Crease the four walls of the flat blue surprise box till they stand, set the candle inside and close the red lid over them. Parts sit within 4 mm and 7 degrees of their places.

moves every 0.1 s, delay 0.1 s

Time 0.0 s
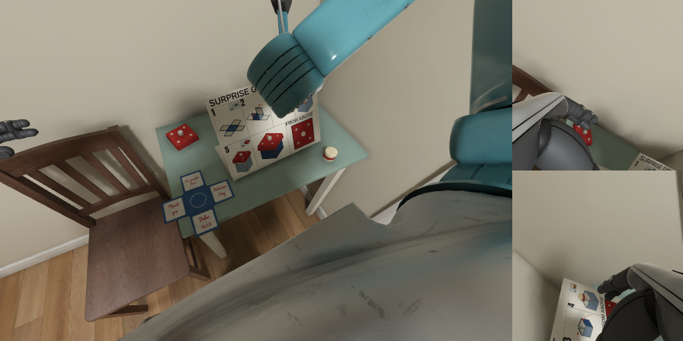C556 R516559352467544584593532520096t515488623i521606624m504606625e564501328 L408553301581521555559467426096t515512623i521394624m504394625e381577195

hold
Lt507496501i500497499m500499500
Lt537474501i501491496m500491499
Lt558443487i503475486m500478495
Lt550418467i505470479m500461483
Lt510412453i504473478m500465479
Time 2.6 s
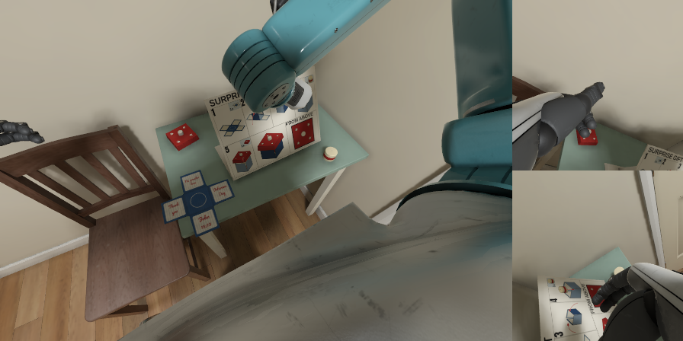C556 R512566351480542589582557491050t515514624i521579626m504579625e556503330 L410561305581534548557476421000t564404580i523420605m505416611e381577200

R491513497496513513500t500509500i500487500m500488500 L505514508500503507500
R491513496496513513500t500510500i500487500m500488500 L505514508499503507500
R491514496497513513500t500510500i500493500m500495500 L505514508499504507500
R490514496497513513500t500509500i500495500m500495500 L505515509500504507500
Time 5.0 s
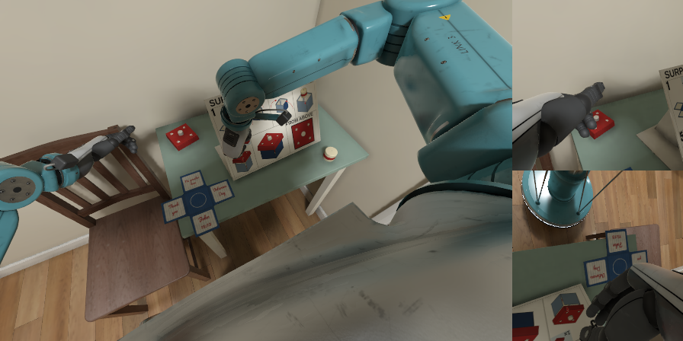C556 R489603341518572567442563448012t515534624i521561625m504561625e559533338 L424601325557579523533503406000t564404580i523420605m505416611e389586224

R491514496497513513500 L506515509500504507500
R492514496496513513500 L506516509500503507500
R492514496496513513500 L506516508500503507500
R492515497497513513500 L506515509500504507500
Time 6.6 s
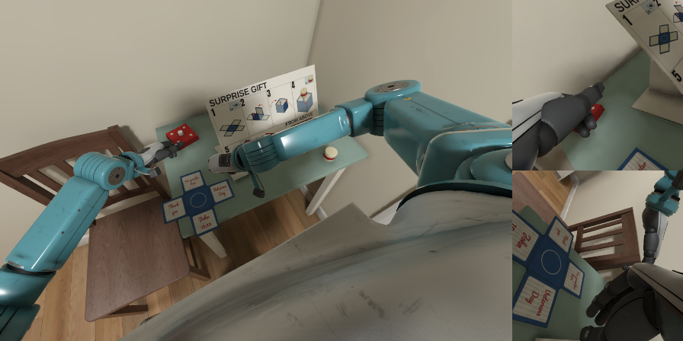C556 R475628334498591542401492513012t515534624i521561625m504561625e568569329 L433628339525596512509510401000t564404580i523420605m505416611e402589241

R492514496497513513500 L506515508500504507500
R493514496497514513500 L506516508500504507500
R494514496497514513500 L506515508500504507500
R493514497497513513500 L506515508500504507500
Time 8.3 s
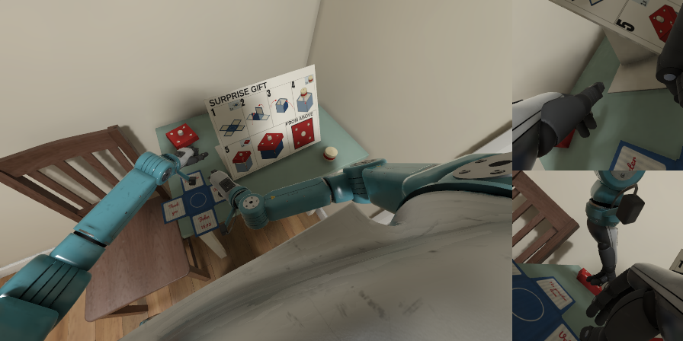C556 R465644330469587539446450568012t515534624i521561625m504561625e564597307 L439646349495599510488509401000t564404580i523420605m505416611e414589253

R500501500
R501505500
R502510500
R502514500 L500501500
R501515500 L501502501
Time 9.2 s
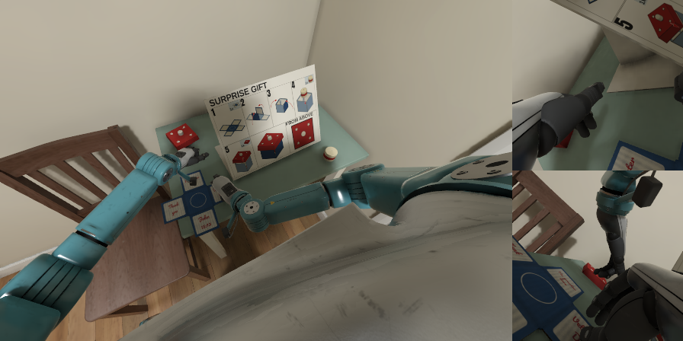C556 R466652329469587539446450568012t515534624i521561625m504561625e563599304 L440648349495599509488509401000t564404580i523420605m505416611e415589253

R502508498 L500512500
R501509499t501497501 L500514500
R501508500500500500500t501494502 L500509501
Rt501491503 L500504501
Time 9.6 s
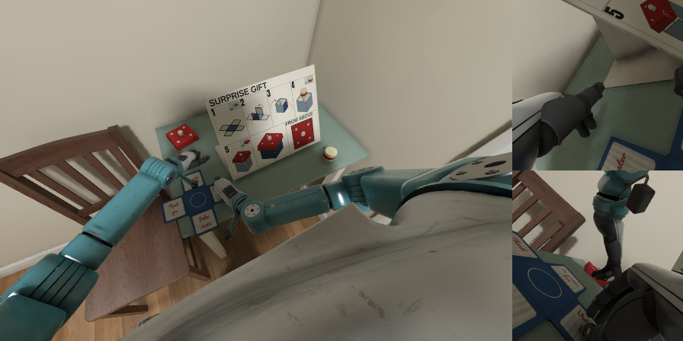C556 R466653329469586539446450568006t514540622i521561625m504561625e563600303 L440653349495599509488509401000t564404580i523420605m505416611e417590253

Rt501489504
Rt501487504
Rt502486504
R500507501t502485504
Rt502483504
Rt502482504 L499501501
Rt502481504 L498501502
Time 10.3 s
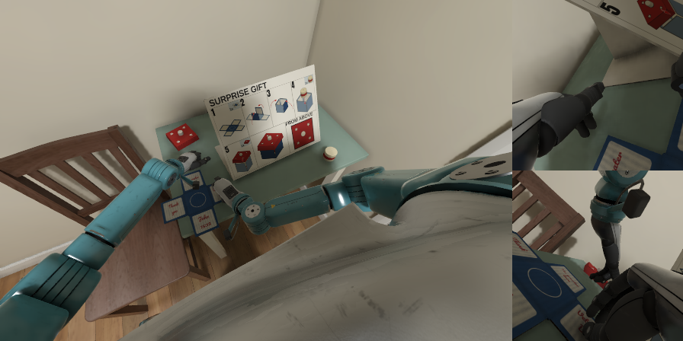C556 R466653329469586540446449567006t515539623i521561625m504561625e563600303 L440653349495599510488509401000t564404580i523420605m505416611e417590253

Rt502480504
Rt502479504
Rt502478504
Rt502478503
Rt502477503 L500504500
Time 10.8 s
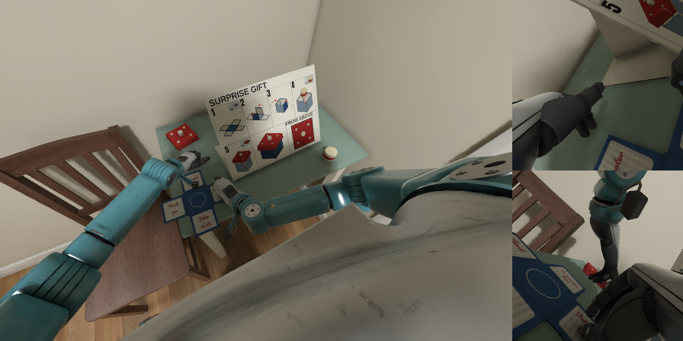C556 R466653329468586540446449567008t515537623i521561625m504561625e563600304 L439653349495599510488509401000t564404580i523420605m505416611e417590254

Rt503476503 L500510499
L501514498
Rt503476504 L501513498
Rt502475504 L501509497
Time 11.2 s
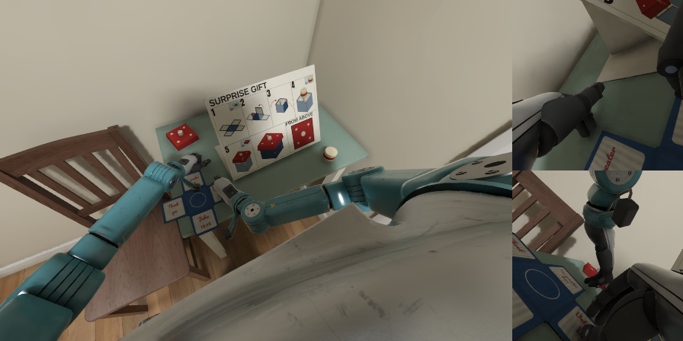C556 R466653329468586540447449567010t515536623i521561625m504561625e563600304 L440657348495599509488509401000t564404580i523420605m505416611e419591253

L501505497
R501510499t502474503 L502503496
L502502496
L502502495
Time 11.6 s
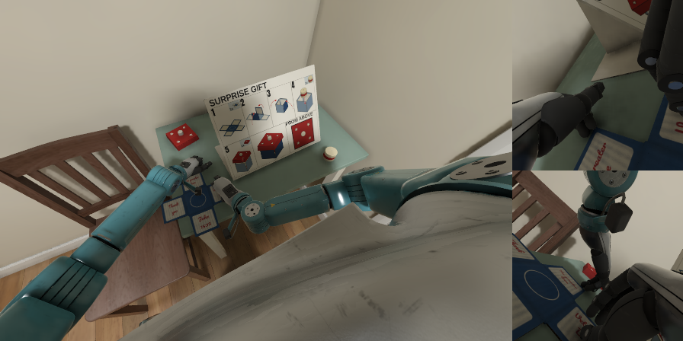C556 R466652330468586540447449567011t515535624i521561625m504561625e563600304 L441659347495599510488509401000t564404580i523420605m505416611e419592252

Rt502474503 L502501495
R501511499 L501500496
Rt502473502 L501497498
L501495499m501503499e495497500
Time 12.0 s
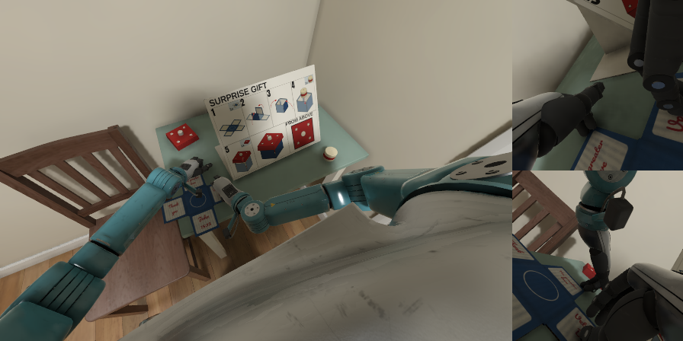C556 R466652330468586540447449567012t515534624i521561625m504561625e563600304 L441658345495599510488509401000t564404580i523420605m504413612e418593250

Rt503474502 L501492500m501504499
L501490499m501505498
L502488497
R501511498 L503485495m501506498
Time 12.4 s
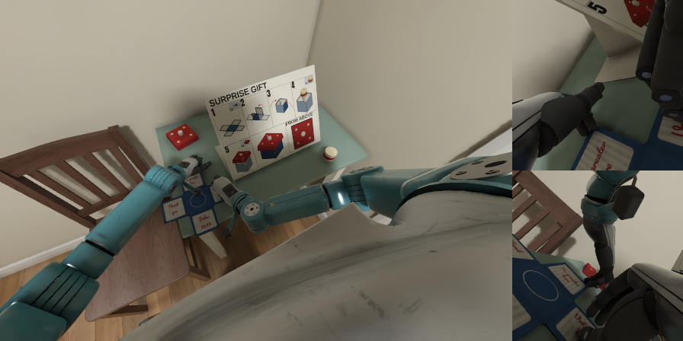C556 R466652330468586540447449567012t515533623i521561625m504561625e563600304 L441654345495599510488509401000t564404580i523420605m504413611e416592250

Rt502475503 L504484493
Rt502476503 L505484490m501506499
R501511499 L506485487m501506499
L507486484m501507499
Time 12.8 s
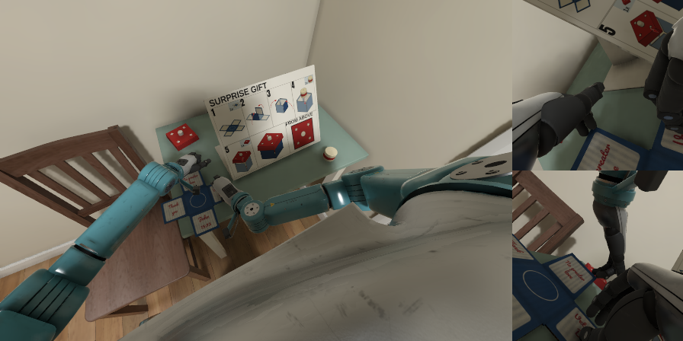C556 R466652330468586540447449567012t515533623i521561625m504561625e563600304 L443646341495599510488510401000t564404580i523420605m504414611e412593247

L508488482
Rt503477503 L506490480
L501494476500500500500
R500511499t503477504 L496498473500500499500
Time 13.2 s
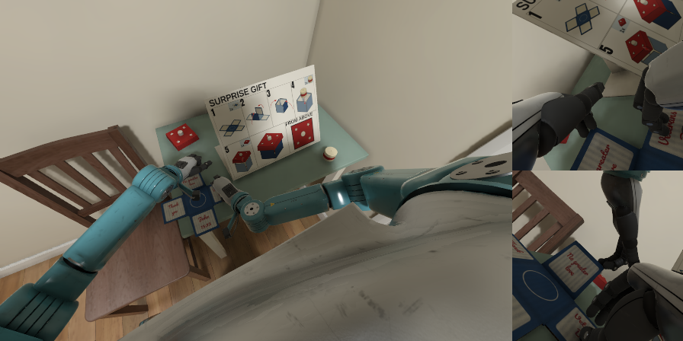C556 R465652330468586540447449567012t516533623i521561625m504561625e563600304 L445641333495599511488511401000t564404580i523420605m505418610e408595240

L494500471501500499500m500502501
Rt503478503 L494505470501500499500
L493510471502500498500m500501501
L495515474502500498500e490503472
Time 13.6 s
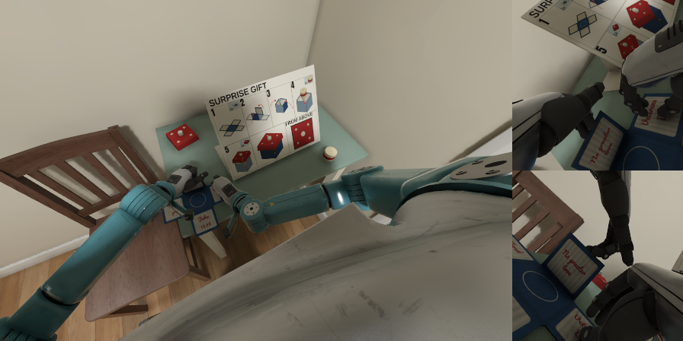C556 R465652330468586540446449567012t515534624i521561625m504561625e563600304 L443641321498599515488514402000t564404580i523420604m505418611e403597229

R500512500 L499520478502500498500i500499501m501500500
Rt503478503 L501523483m500499500
L500526487500499500500i500497502
L500524493i500497502m499498500
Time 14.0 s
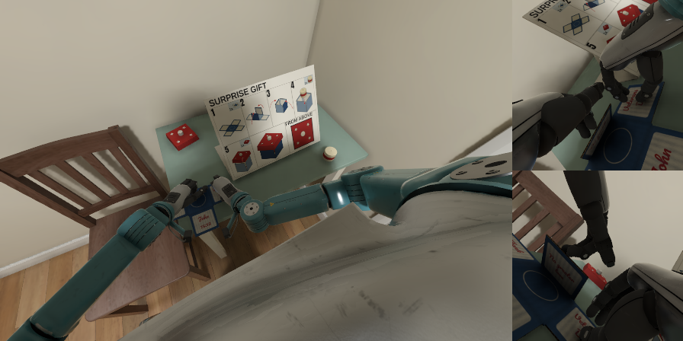C556 R465652330468586540446449567012t515533624i521561625m504561625e563600304 L444649314499598518488518402000t564404580i523419605m505418611e403599220

Rt503479503 L501519496
L501515498
L500514499
L500510500i500501500m500499500
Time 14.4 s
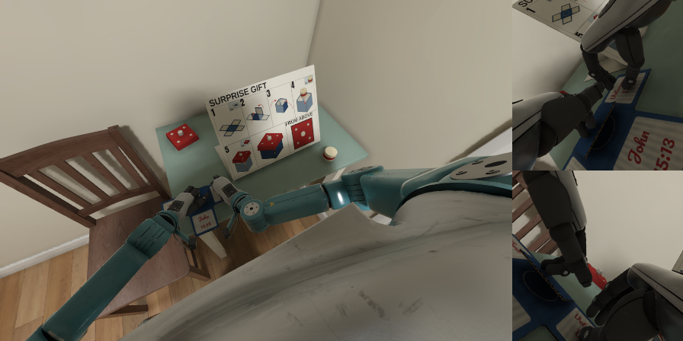C556 R465652330468586540446449567012t515534624i521561625m504561625e563600304 L444656312499598518488518402000t564404580i523418606m505416611e405601218

Li500501499
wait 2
Rt503480503
hold
Rt504480503
hold
Lm500499501
hold
L499502501
hold
L499499501
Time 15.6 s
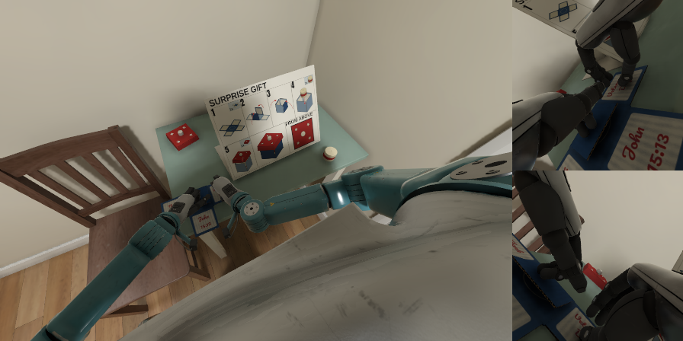C556 R465652330468586540446449567012t515534624i521561625m504561625e563600304 L444657312499598518488518402000t564404580i523419605m505416611e405601218

L499493501
L499486503
Rt504480502 L498482505
L496480509499500500500m500501500
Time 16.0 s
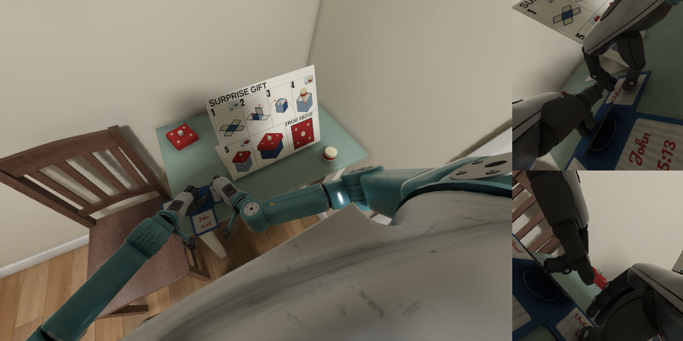C556 R465652330468586540446449567012t515534624i521561625m504561625e563600304 L444652313499598518488518402000t564404580i523419605m505415611e404600219

L495480513498500500500
Rt504481503 L496481517498500501500
L497483521497500502500
R500509500 L499487523497500502500
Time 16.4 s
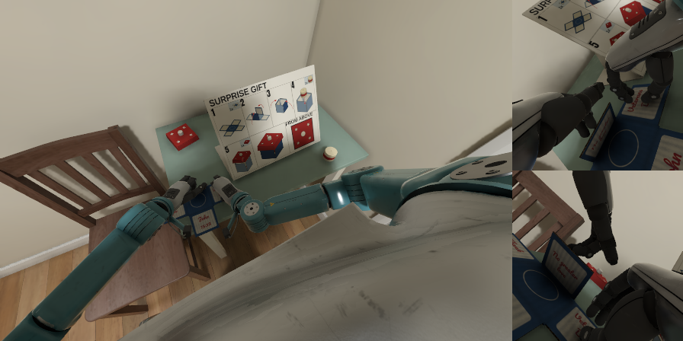C556 R465653330469586540446449567012t515534623i521561625m504561625e563600304 L443644319498599515488514402000t564404580i523419605m505416612e402597226

R499507502 L502491524497500501500
R497504503 L503493523498500501500
R496501504t503483503 L502493522498500501500e505492524
R496497504e497497505 L501492517
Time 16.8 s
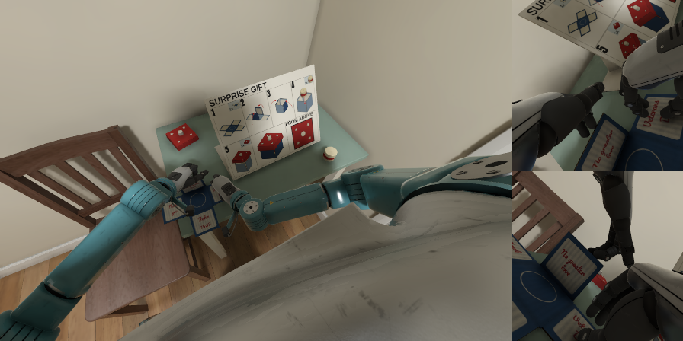C556 R465651331469587539446450568018t516528625i521561625m504561625e562599305 L444640328496599511488511401000t564404580i523419605m505416612e405595236

R497494503t503489502e498496506 L500489509
R498493501t502493501 L500489502
Rt501499501
R500498501t498510499
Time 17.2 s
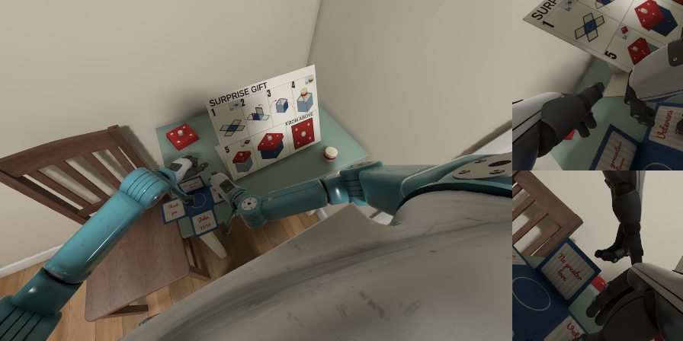C556 R464649332469587539446450568027t518518627i521561625m504561625e562598306 L444636330496599511488510401000t564404580i523419605m505416612e405593239

Rt497514498 L500501500
Rt497512498
hold
hold
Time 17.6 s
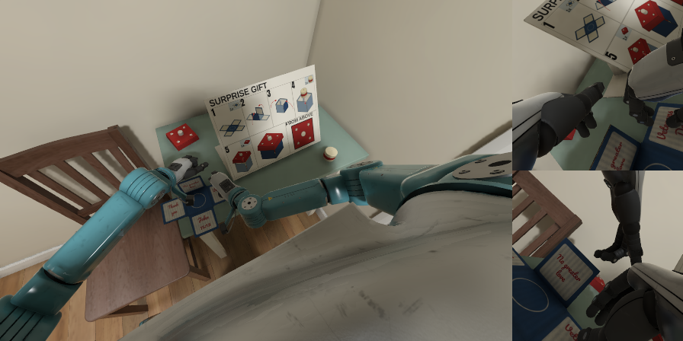C556 R464649332469587539446450568013t515532625i521561625m504561625e562598306 L444636330496599511488510401000t564404580i523419605m505416612e405593239

L501501500
L501501499
hold
hold
L500500500
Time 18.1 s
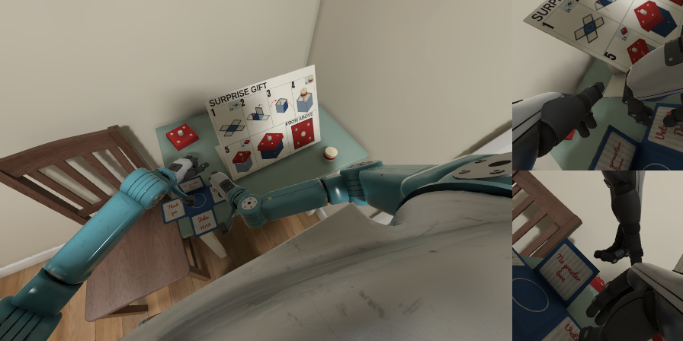C556 R464649332469587539446450568013t515533625i521561625m504561625e562598306 L444636330496599511488510401000t564404580i523419605m505416612e405593238

hold
Li500500501
Lt507509505i499498506m500504499
Lt512537524i497490516m500519492
Lt495568540i494480518m500532480
Lt457588538i493480511m501533470
Lt447574522m501521473
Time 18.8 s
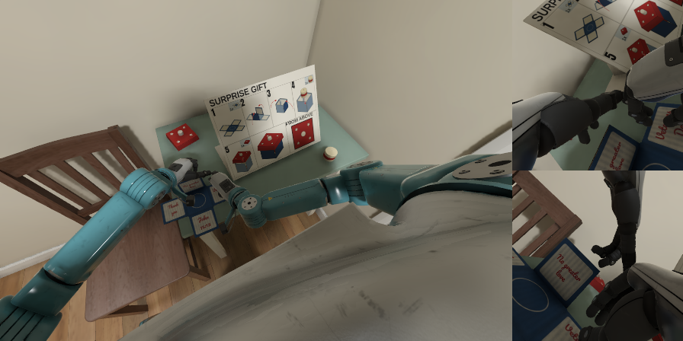C556 R464649331469587539446450568012t515533625i521559625m504561625e562598306 L444636330496599511488511401010t569446610i519401624m506442598e405593239

Lt460546505m500508486
Lt478521497i499499500m501502493
Lt490509498m500501496
R499500499 Lt494497500i500502501
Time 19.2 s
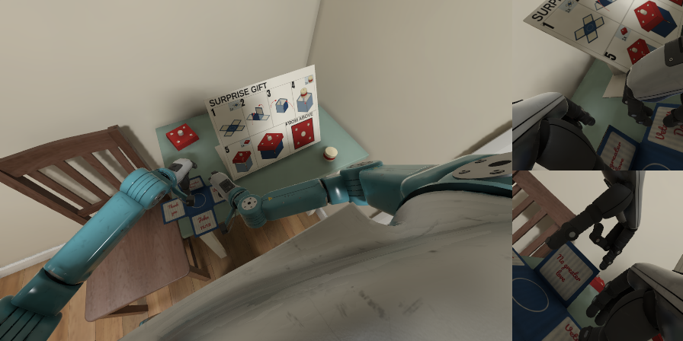C556 R464649332469587539446450568013t515533625i521561625m504561625e562598306 L444636330496599511488510401070t520510624i515395624m506455576e405593238

R499499497500497500500 L498499498501501499500t497489501i500507501
R498499494500494500500 L495498495503503499500t499487501i500512501
R498498491500490500500 L492498493504505498500t500490500i500512500
R497497489500488500500 L490497492505506497500t500494500i500512500
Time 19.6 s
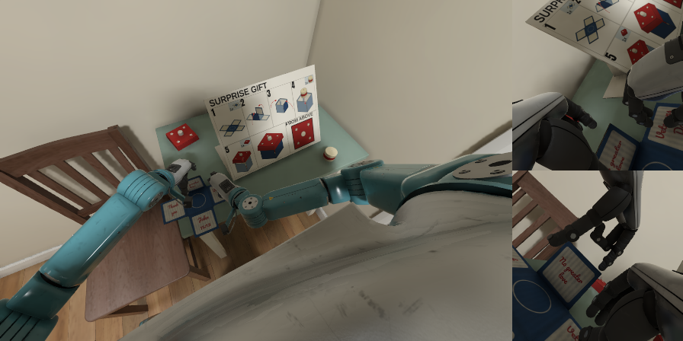C556 R463649330467587538442450564013t515533625i521561625m504561625e564597307 L443636329497599513485513402055t515501625i515406625m506456574e402593235

R496496487500487500500 L489497490505506496500i500512500
R496496486500487500500 L488497489505506496500t500498498i500513500
R496497485500487500500 L487498488506506496500t500492499i500512500
R495497484499487500500 L487498488506507497500t500489500i500512500
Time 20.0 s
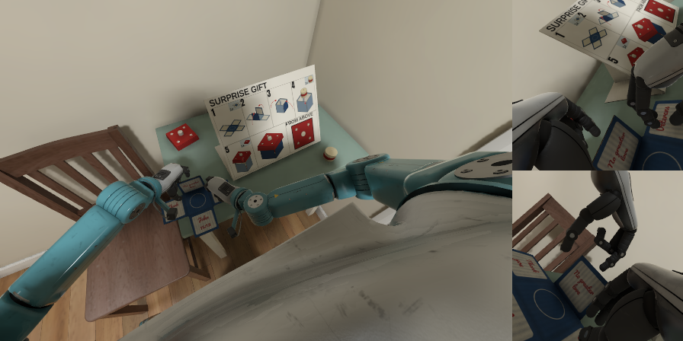C556 R462647324460586531431450552013t515533625i521561625m504561625e566595310 L439634325504598521478521405041t516495624i515421625m506456574e395591227

R495497484499487500500 L487499488505507497500t500488500i500512500
R495496484500487500500e501492510 L487500488505507497500t500489500i500512500
R495496484500486500500 L486502487505506496500t500490500i500505500
R494497484500486500500 L486503486506506496500t500490500i500505500
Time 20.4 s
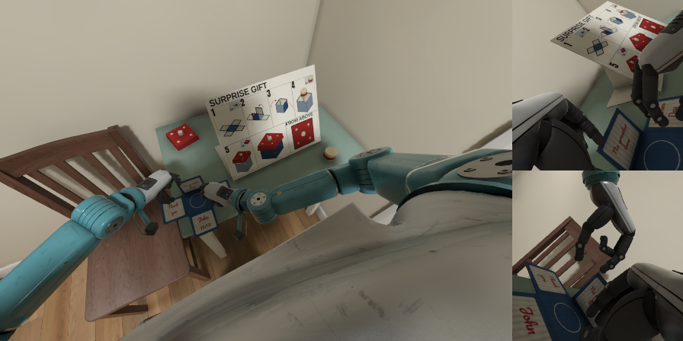C556 R459645317455587523422450538013t515533625i521561625m504561625e567591313 L433634320511595528469530410020t515481624i516435626m506456574e388586219

R495499485500487500500 L486503486506506496500t500490500i500504500
R495499485499487500500 L486504486505507497500t500498500i500502500
R496501487499487500500 L487505487505507497500t500492498i501511497m500500499
R496502489500487500500 L488505488505507496500t500498500i500501500m500500501
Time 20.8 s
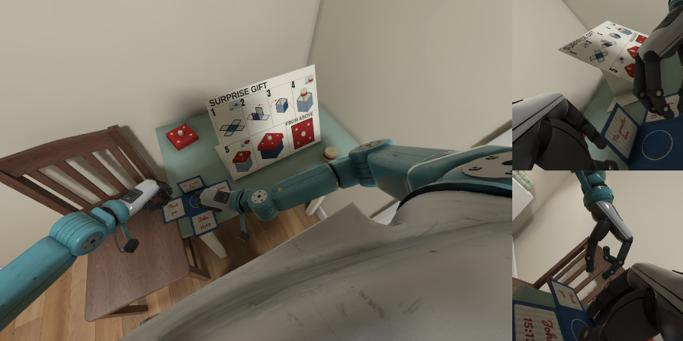C556 R457644310452587513416450523013t515533625i521561625m504561625e566589316 L428635314518592534463539416010t516472624i516439626m506456574e381578215

R497504491500490500500 L489505489505505496500t500496500
R497504493500493500500 L486504490504503498500m500500501e485460520
R498506495500495500500 L488505490504504498500t500490498i501509497m500500498e492471517
R499510497 L489507489504506497500t500499500i500499500m500500499
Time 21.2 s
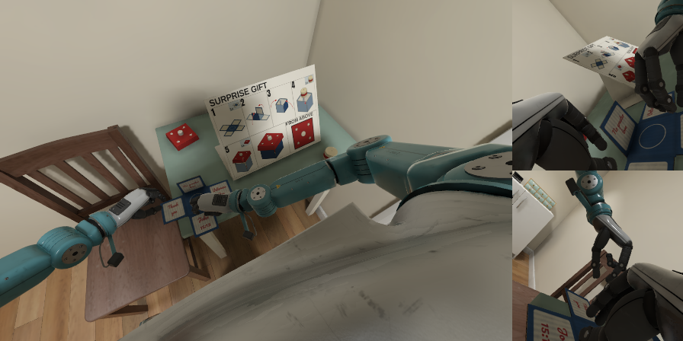C556 R455646306451587507414450511013t515533625i521561625m504561625e565589316 L423637310524589539459546421004t516468624i516441625m506456575e375562222

R500513499 L490509488504507497500
R500513500 L490509489505507497500m500500501
R501510500 L491510490505506497500
R501509500 L493512492504505497500
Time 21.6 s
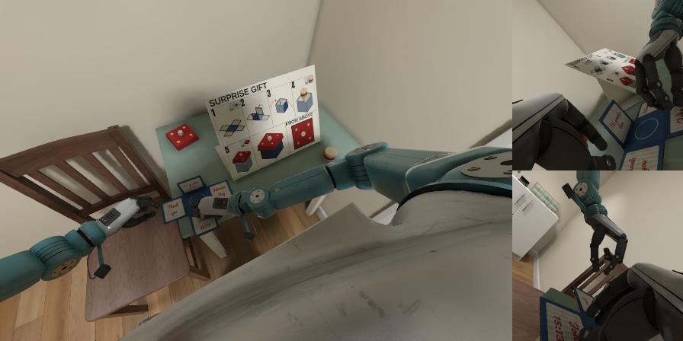C556 R455651306451587506414450510013t515533625i521561625m504561625e565593312 L419640306532584543454554429003t516467624i516440625m506456574e375560226

R502508500 L495513494502504498500
R502509500e501504496 L497515497501502499500e505513502
R502510500t500496501 L499514499e505514500
Rt500493501 L500509500
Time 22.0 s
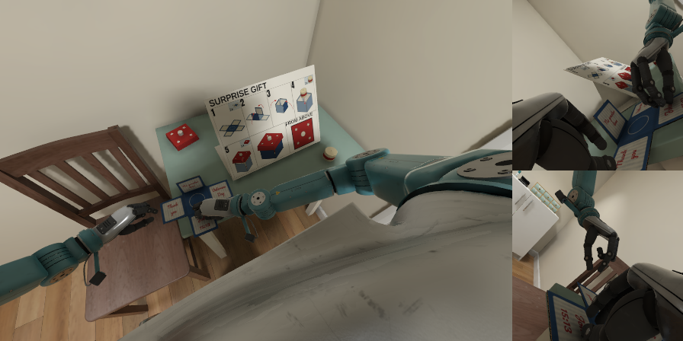C556 R456653306450586506414450510006t515539623i521561625m504561625e565594311 L417646304537582544452557433004t516467624i516440625m506456574e377565227

R500507500t500490502 L500503501500500500500
Rt500487503
Rt500486504
Rt500484505 L499500500
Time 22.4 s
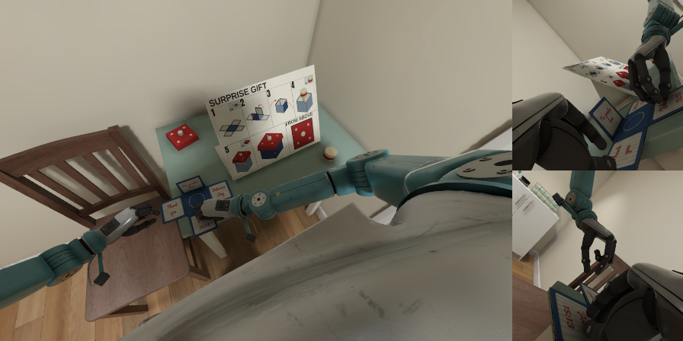C556 R456654306450586506414450510005t516541621i521561625m504561625e565594311 L417647304537582544452557433004t516467624i516440625m506456574e377565227

R500506500t499483505
Rt499482505
Rt499481504 L498500501
Rt500479504
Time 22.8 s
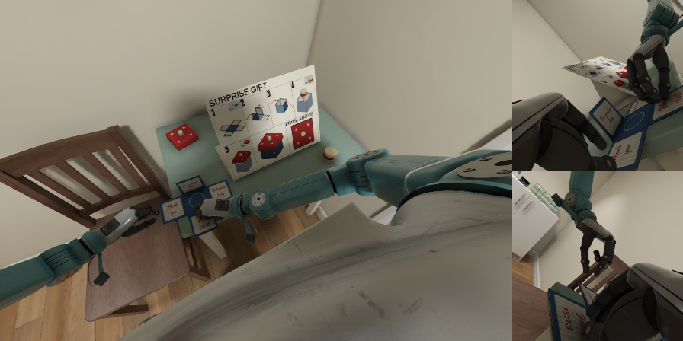C556 R456653306450586506414449510006t515539623i521561625m504561625e565594311 L417647304537582544453557433004t516467624i516440625m506456574e377565227

Rt500478504
Rt499477504
Rt499476504
Rt499475504
Rt499474504 L500505501
L500511501
Rt499473503 L501514501
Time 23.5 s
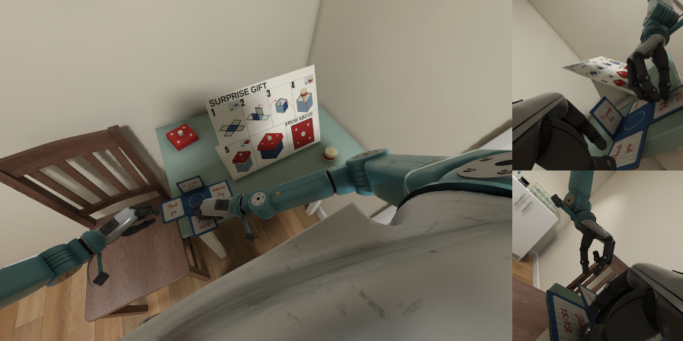C556 R456653306450586506414449510008t516537623i521561625m504561625e565594311 L417648304537582544453557433004t516467624i516440625m506456574e378567228

Rt499473503 L503513502
Rt499472503 L505509503
R502510500t499472503 L506504504
Rt499471503 L506501503
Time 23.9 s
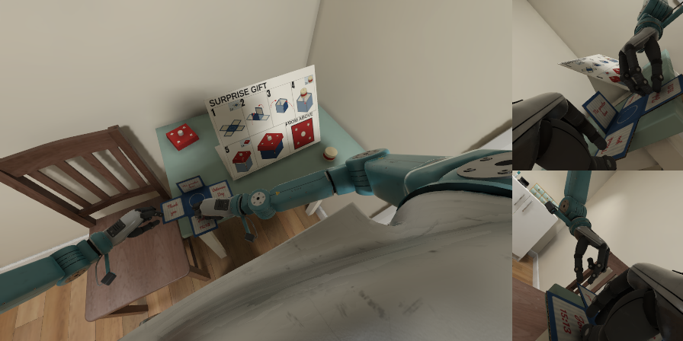C556 R455653306450586506415449510009t515536624i521561625m504561625e565594311 L418653305537582544453557433004t516467624i516440625m506456574e380570230

R502510500t499471503 L506500503
Rt499470503 L505499502
L502497502
Rt499470502 L501495501t500499500
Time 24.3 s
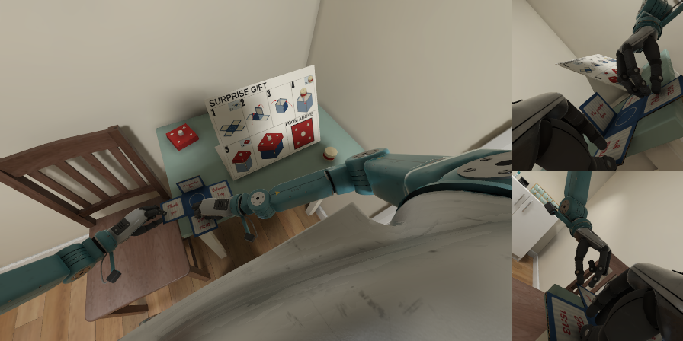C556 R455653306449586506415449510011t515535624i521561625m504561625e565594311 L420652305537582544452557433005t514468624i516440625m506456574e380570230

L501492501
L502489502t501498500
R502511500 L503486503
L505483503t502497500
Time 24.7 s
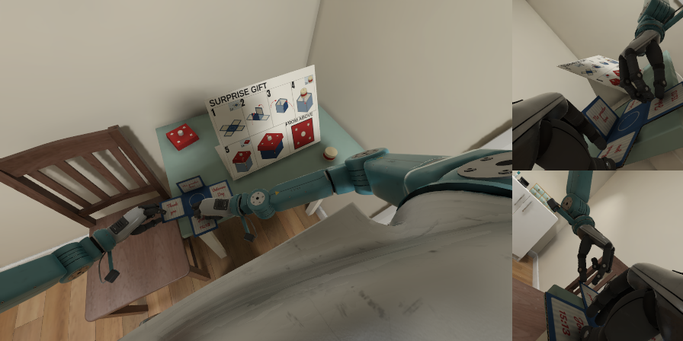C556 R455653306450586506415449510012t515534624i521561625m504561625e565594311 L421649306536582544452557433006t514469625i516440625m506456574e378567228

L507482503
L510483505t502496499
L512484506t502496499
Rt499472503 L515485508t503495499
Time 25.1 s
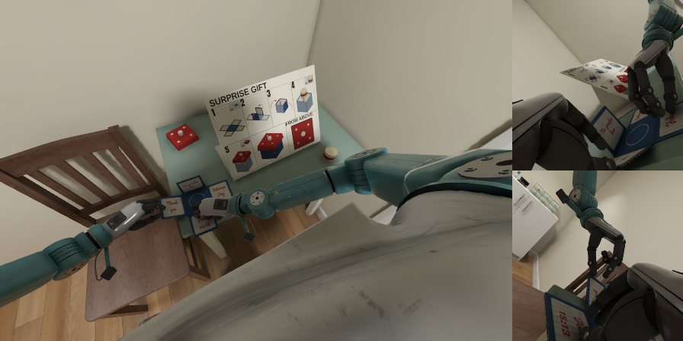C556 R455652306450586506414449510012t515533624i521561625m504561625e565594312 L424641307536582544452557433005t514468625i516440625m506456574e376563227

Rt499473503 L517487509500501500500
L518490512500502500500
R502512500 L518493517499504500500e504496520
L518497520498506501500t500501500e507493529
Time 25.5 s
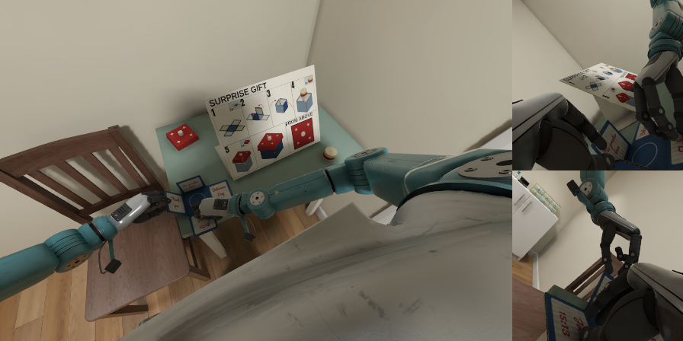C556 R455652306450586506414449510012t515534624i521561625m504561625e565594312 L431635311537582543451557434000t517463624i516440625m506456574e376562230

L519501522498507502500e511493533
Rt500473502 L519504522499508503500t499503500
R501512500 L518508522499510503500
Rt499474502 L517512518498510503500t499502501
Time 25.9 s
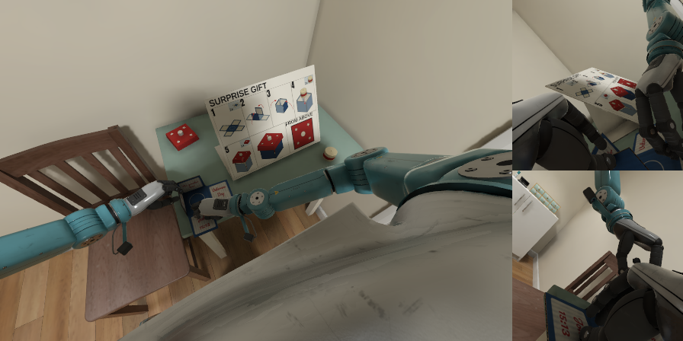C556 R455652306450586506414449510012t515534624i521561625m504561625e564593312 L439636319539584537442554439002t516465624i516440625m506456574e382560245

L517515513498509503500
L514518508498507502500t499501501
R501511500 L510520505499505501500e516515512
Rt499475503 L506520504
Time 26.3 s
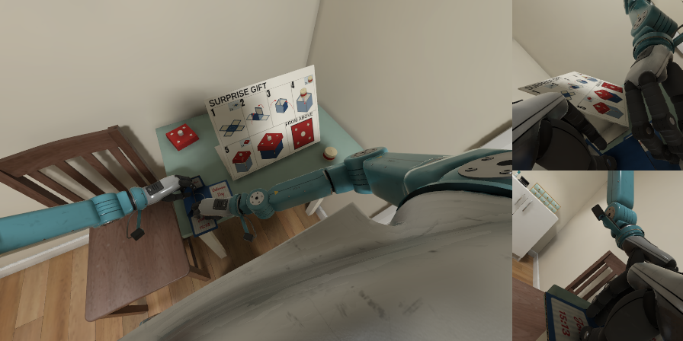C556 R455653306450586506414449510012t515534623i521561625m504561625e564593312 L446642323540586530433550445004t515467625i516440625m506456574e391562254

L503518503
L502515502
L500513501t499501499
Rt499476503 L499509500
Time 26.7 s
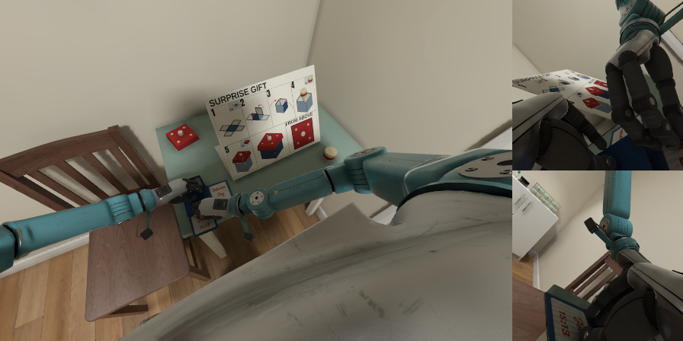C556 R455653306450586506414450510012t515533623i521561625m504561625e564593312 L447649324541586530433550446003t515467625i516440625m506456574e394568255

hold
hold
hold
Rt499477503 Lt500502501
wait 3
Lt500503501
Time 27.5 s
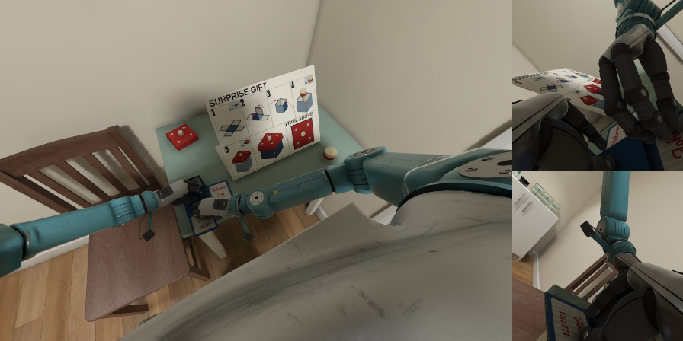C556 R455653306450586506414450510012t515534623i521561625m504561625e564593312 L447650324540586530433550446003t515466624i516440625m506456574e394568255

Rt499478503
Rt499478504
hold
L500497501
L499492501t500503501
L498485501
Rt499477502 L496482500
